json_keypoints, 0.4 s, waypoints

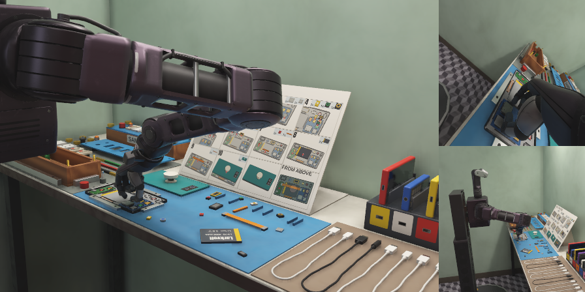R 362 71 13, 0 -1 -100, 4 100 -1, 9, tips 14 24 90, 15 55 91, 5 36 62, -9 34 54, -18 33 49. Base. Camera -247 -711 387, 74 63 -24, 65 -76 3
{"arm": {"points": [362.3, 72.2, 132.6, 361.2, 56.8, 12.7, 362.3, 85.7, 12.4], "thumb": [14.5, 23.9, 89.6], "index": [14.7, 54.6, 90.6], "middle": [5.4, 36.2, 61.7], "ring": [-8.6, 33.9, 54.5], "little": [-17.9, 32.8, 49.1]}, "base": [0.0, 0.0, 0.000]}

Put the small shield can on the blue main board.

{"arm": {"points": [410.0, -18.7, 143.7, 397.0, -44.5, 26.3, 409.8, -18.5, 22.8], "thumb": [14.5, 23.6, 90.7], "index": [14.1, 54.9, 91.8], "middle": [5.4, 36.4, 61.9], "ring": [-8.6, 34.2, 55.4], "little": [-17.7, 32.9, 50.1]}}
